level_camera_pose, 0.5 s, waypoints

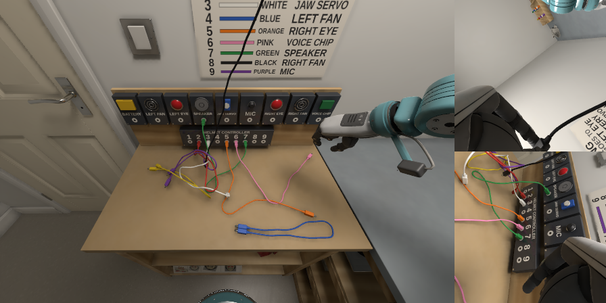R 271 298 313, 24 91 34, -82 0 57, 12, tips 15 28 124, 16 66 125, 6 43 74. L 74 -131 319, 26 13 96, -96 0 27, 0, tips 17 -36 124, 16 -57 126, 6 -38 70. Base. Head 0 46. Camera 493, 0 72 70, 100 0 0
R568574328524591534418500557012t500500500i500500500m500500500 L519467330526513596404500527000t500500500i500500500m500500500 B500500500 E500500

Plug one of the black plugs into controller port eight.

R568574328524591534418500557011 L515503333527536589404501529000t503473488i505528486m500500499 E501500
